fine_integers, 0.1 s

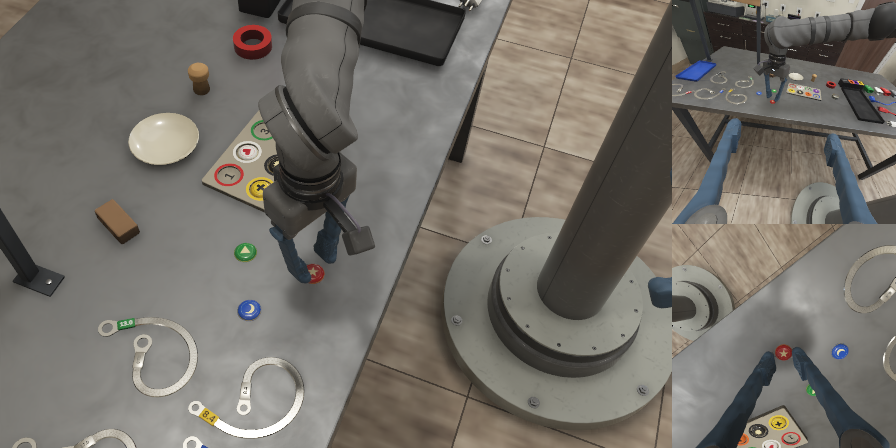R 638 -106 35, 0 0 -100, 100 6 0, 26. L 430 184 232, 41 -79 -46, -88 -47 1, 124. Camera 920 271 776, -37 -44 -82, -77 63 1
63775,-10615,3533,21501,22900,-61,2600,42969,18406,23222,19724,-11859,11957,12400

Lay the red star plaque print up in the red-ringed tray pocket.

63756,-10581,3080,21490,22884,-43,2600,42969,18411,23215,19721,-11858,11958,12400
